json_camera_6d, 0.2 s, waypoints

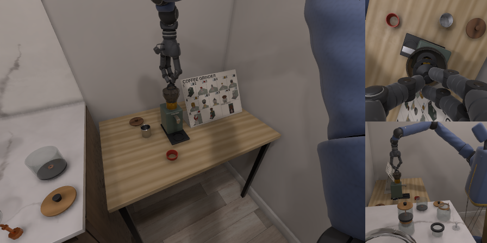R -54 -213 775, 1 80 60, -67 -45 59, 0, tips 0 -13 176, 15 13 178, -15 4 175. Base. Head -17 37. Camera 634, 0 -80 -61
{"arm": {"position": [-0.054, -0.213, 0.775], "rotation": [-0.742, 0.408, -0.532, -0.671, -0.446, 0.593], "gripper": 0.000, "thumb": [0.000, -0.013, 0.176], "index": [0.015, 0.013, 0.178], "middle": [-0.015, 0.004, 0.175]}, "base": [0.000, 0.000, 0.000], "head": [-0.301, 0.645]}

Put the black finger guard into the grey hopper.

{"arm": {"position": [-0.054, -0.211, 0.776], "rotation": [-0.742, 0.407, -0.533, -0.671, -0.449, 0.590], "gripper": 0.000, "thumb": [0.000, -0.006, 0.173], "index": [0.015, 0.004, 0.175], "middle": [-0.015, 0.003, 0.175]}, "base": [0.000, 0.000, 0.000], "head": [-0.299, 0.646]}
